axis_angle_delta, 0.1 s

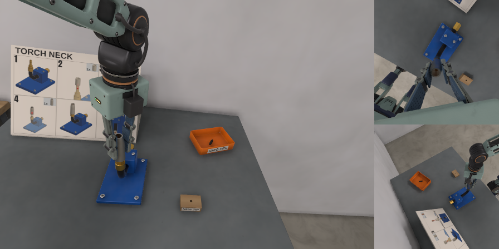R 565 -77 182, 4 6 -100, 78 -63 0, 25. Camera 195 -194 544, 81 -7 -59, 2 -99 15

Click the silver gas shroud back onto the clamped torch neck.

position: 0.0 0.0 -1.0; rotation: 0.07 -0.91 -0.41 0.1; gripper: 0.0
